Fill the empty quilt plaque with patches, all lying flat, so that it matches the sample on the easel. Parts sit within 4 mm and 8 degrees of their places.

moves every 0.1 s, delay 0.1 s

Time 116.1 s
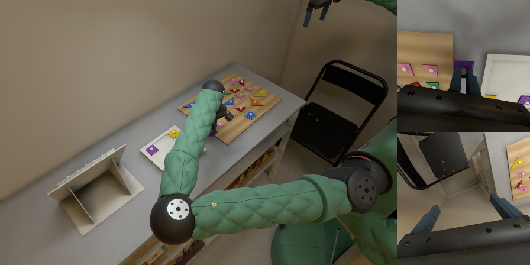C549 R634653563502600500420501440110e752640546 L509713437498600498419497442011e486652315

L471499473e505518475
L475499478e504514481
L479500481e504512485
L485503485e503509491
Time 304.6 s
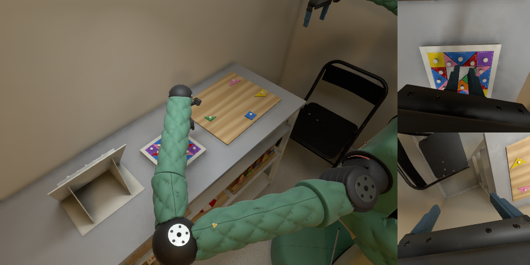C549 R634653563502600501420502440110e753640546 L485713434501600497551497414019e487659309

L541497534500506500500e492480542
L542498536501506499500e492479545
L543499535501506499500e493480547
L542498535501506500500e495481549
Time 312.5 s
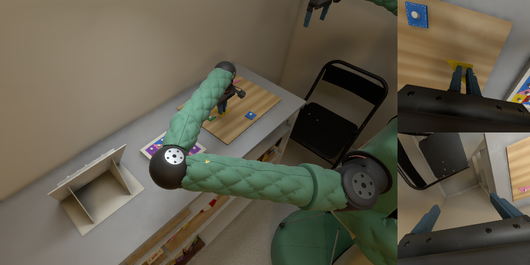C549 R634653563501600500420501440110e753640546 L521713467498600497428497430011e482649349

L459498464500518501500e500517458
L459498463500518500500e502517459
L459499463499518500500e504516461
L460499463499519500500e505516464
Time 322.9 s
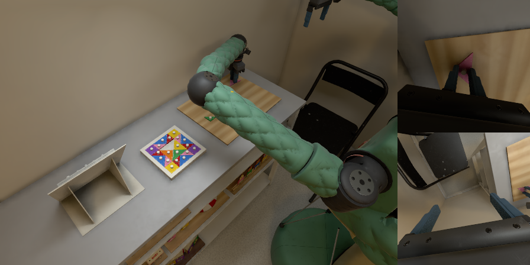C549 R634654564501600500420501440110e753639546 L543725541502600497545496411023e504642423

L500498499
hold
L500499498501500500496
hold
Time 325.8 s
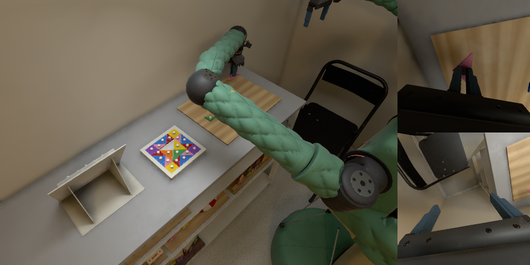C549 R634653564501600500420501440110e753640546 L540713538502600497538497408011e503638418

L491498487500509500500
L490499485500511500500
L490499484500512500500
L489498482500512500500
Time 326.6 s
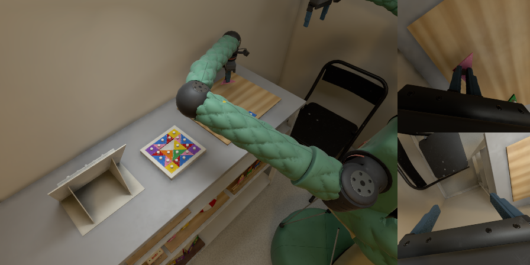C549 R634653564501600500420501440110e753639546 L532713525501600497507497400011e495640405

L484499476500518500500e489509482
L483499474500518500500e490509480
L483499474500518500500e490510480
L483498473500519500500e490510479
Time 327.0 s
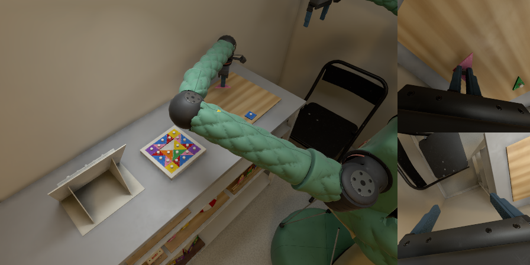C549 R634654564501600500420501440110e753639546 L526713516500600497482497402011e491642395

L483498474500519500500e491509480
L483500473499519500500e492510479
L483499474499519500500e493510480
L483499474500519500500e493510479
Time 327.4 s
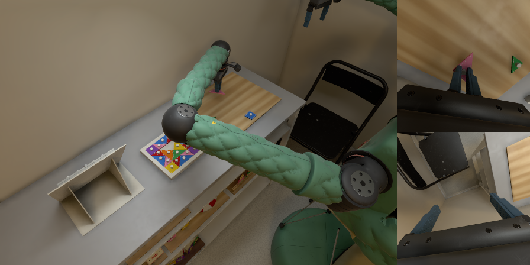C549 R634654564501600500420501440110e753640546 L519713505499600497456497410011e487644383

L483498474500518500500e493509478
L483498474500519500500e493509478
L484499474500519500500e494509479
L483499473500519500500
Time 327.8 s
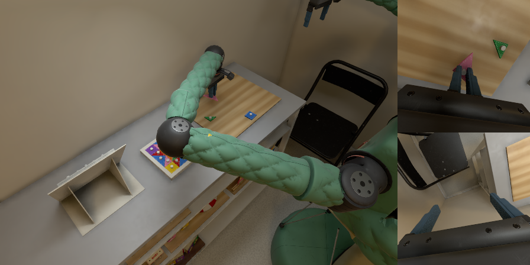C549 R634653563501600500420501440110e753640546 L512713495498600497433497426011e484647372

L484499474499518500500
L483498474499518500500
L484498474500519500500
L483498473500519500500e498508477
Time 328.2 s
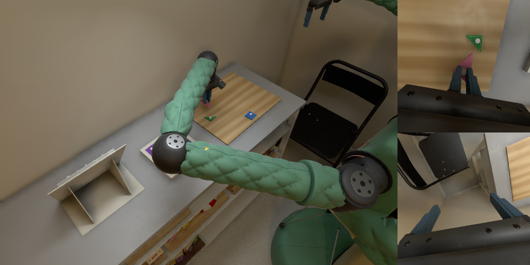C549 R634653563501600500420501440110e753639546 L505713485497600497416496446011e481650360

L483499474500518500500e498506479
L483498474500519500500e498507479
L484498474500519500500e499508479
L484500474499519500500e500510480
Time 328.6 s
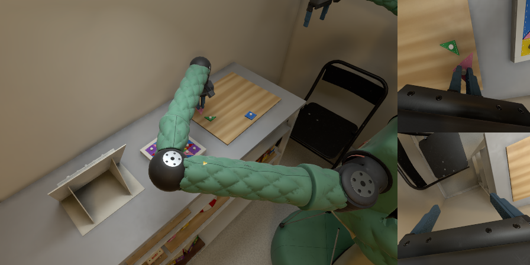C549 R634653563501600501420501440110e753639546 L497713474497600499404497471011e481653348

L484499475500518500500e500510481
L484498475500518500500e500508480
L484499474500519500500e500508480
L484499474500519500500e501509480
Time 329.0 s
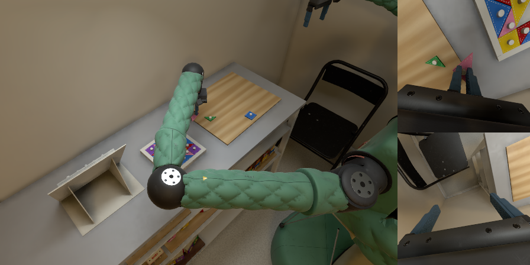C549 R634653563502600500420501440110e753640546 L491713464497600500400497497011e481657337

L484498475500519500500e502508481
L484499474499519500500e502508481
L483498474500519501500
L485498475500518501500
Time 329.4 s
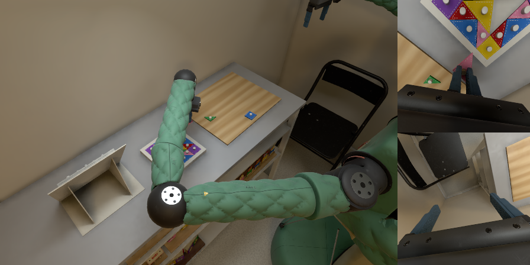C549 R634653563502600500420502440110e752640546 L484713453497600500403497525011e482660326

L485499475500518500500
L486498477500517500500
L486498478500516500500
L488498480499515500500
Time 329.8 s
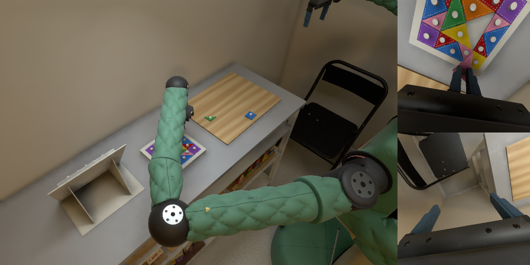C549 R634653563502600501420502440110e753640546 L477713443497600502413497549011e484664316

L488498481499514500500
L490499483500513501500
L491499484500512501500
L492498485500510500500
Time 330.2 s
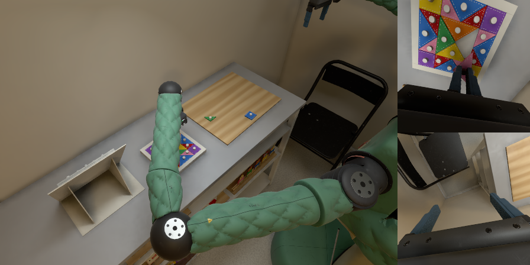C549 R634653563502600501420502440110e753640546 L472713435497600502425497566011e485667310

L492498487500509500500e502500495
L493498489500508500500
L495498490500507500500
L496498491500506500500
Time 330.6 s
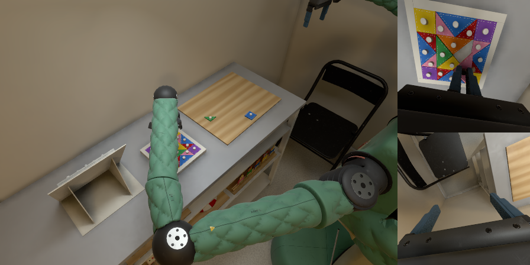C549 R634653563502600500420502440110e752640546 L468713430498600502435497576011e487668305

L497499493500506500500
L497503495500504500500
L498507496500503500500
L499512497
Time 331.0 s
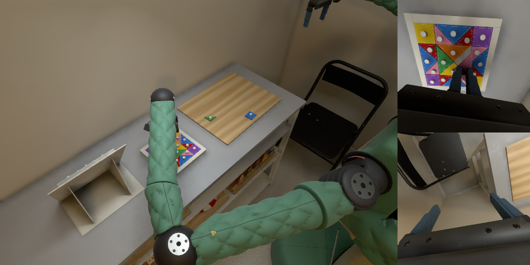C549 R634653563502600501420502440110e752640546 L466714427498600502441497581011e488669302

L500513499500501501500
L501511500
L502507500
L502503499
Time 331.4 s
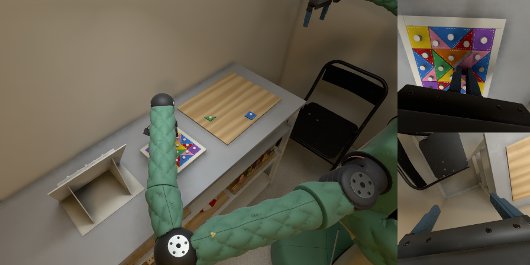C549 R634653563502600501420502440110e752640546 L465719426498600502442497582011e488671302

hold
hold
L501498500
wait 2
L502498500
L502498501
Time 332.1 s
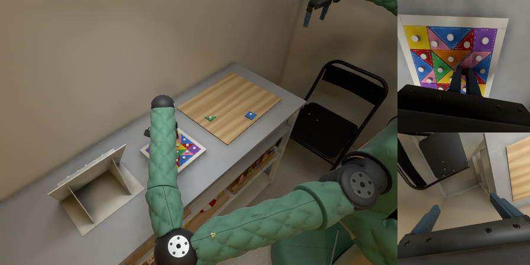C549 R634653563502600501420502440110e752640546 L466721426498600502442497582011e488671301

L502498501
hold
hold
L501499499
L501501498
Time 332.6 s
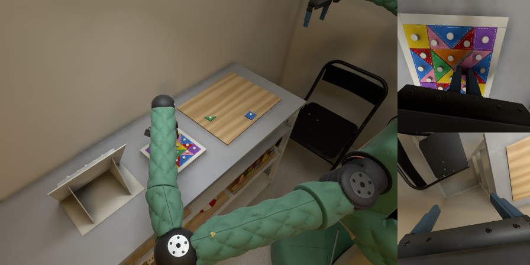C549 R634653563502600501420502440110e752640546 L466721427498600502442497582011e488671302

L501502498
L502502499
L502502500
L501502500
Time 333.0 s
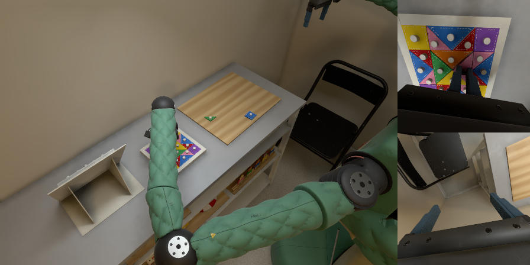C549 R634653563502600501420502440110e752640546 L466722426498600502442497582011e488672301

hold
hold
hold
L502498500500500500508
hold
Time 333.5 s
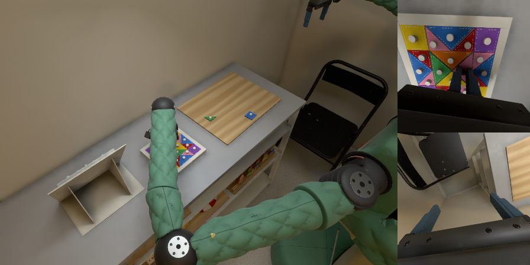C549 R634653563502600501420502440110e752640546 L466723426498600502442497582011e488672301

hold
L501498500
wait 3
L501492500
L501486500500499500500
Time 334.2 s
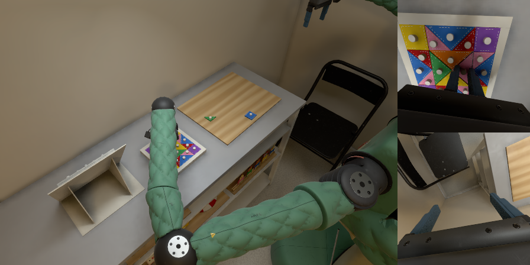C549 R634653563502600501420502440110e752640546 L466723426498600502442497582019e488672301

L501478500
L501474499e498491506
L502475499500499500500
L502478499500498500503
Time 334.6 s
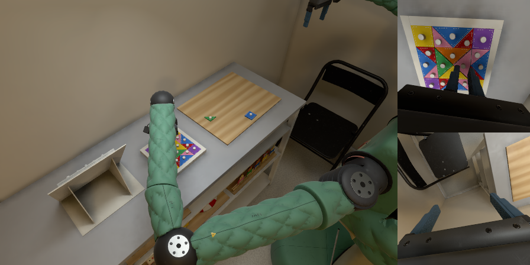C549 R634653563502600501420502440110e753640546 L466714426498600503442497581019e488670302

L502485500500496500500
L502487501500494500512
L504489500500491500500
L505488500500488500512
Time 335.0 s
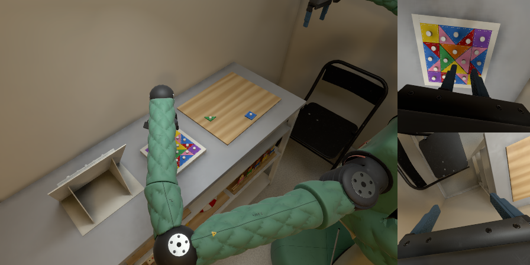C549 R634653563502600501420502440110e753639546 L466709426498600502436497577031e488669302

L506488499500485500500
L506487500500484500514
L506487500500482500500
L506486500500482500515
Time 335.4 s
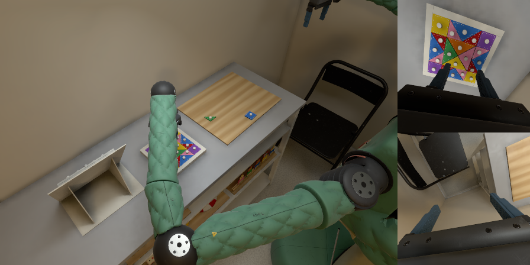C549 R634653563502600501420502440110e753639546 L468704426497600502421497562057e488668302

L506486500500482500500e499493506
L507486500500482500515
L507485500500481500500
L506485500499481500512
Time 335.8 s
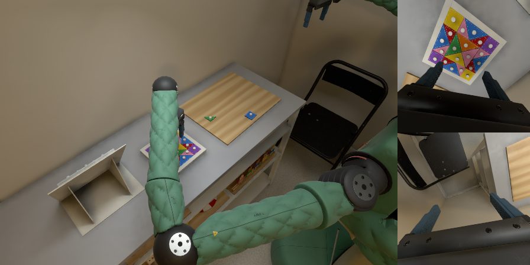C549 R634653563502600500420502440110e752640546 L470699426497600501408497538087e488666303

L506486499499482500500
L506486500500482500508
L507486500500482500500
L507486500500482500503
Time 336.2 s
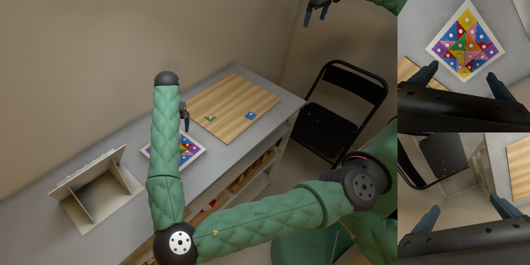C549 R634653563502600501420502440110e752640546 L472694426497600500401497513107e488665303

L507487499500482500500
L506487499500481500500e499493505
L506488500500481500500e499492506
L506488500500482500500
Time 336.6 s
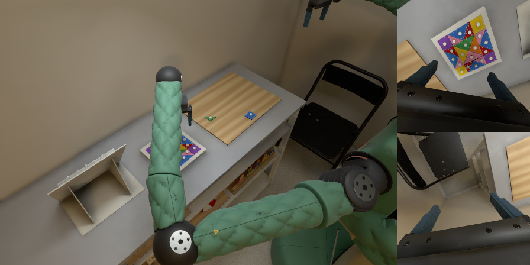C549 R634653563502600501420502440110e752640546 L474690426497600499401497486110e488664304

L506489500500483500500
L506489500500483500500
L505491500500484500500
L505492499500487500500
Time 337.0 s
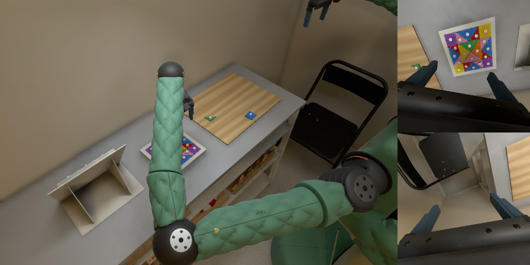C549 R634653563502600501420502440110e752640546 L476686426498600498408497462110e488662304

L504493499500490501500
L504494500500492501500
L503495500500495500500
L502496500500497500500
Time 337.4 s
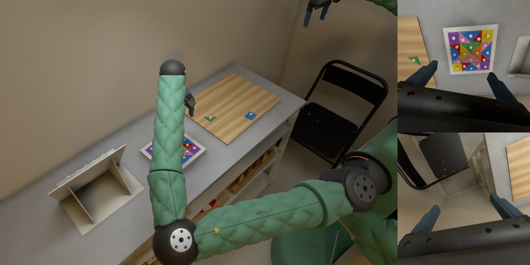C549 R634653563502600501420502440110e752640546 L477684426497600498414497449110e488661305

hold
hold
hold
hold
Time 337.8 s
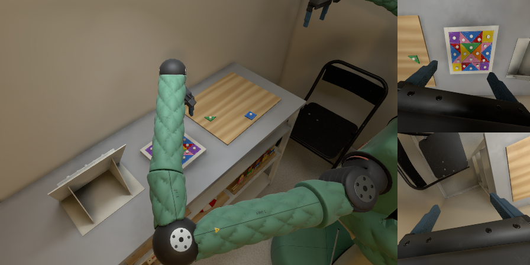C549 R634653563502600501420502440110e752640546 L477683426497600498415497448110e488661305

hold
hold
hold
hold
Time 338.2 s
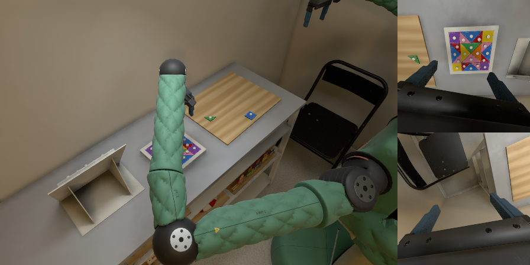C549 R634653563502600501420502440110e752640546 L477683426497600498415497448110e488661305

hold
hold
hold
hold
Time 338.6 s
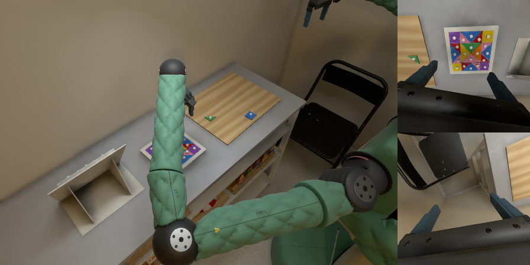C549 R634653563502600501420502440110e752640546 L477683426497600498415497448110e488661305

done
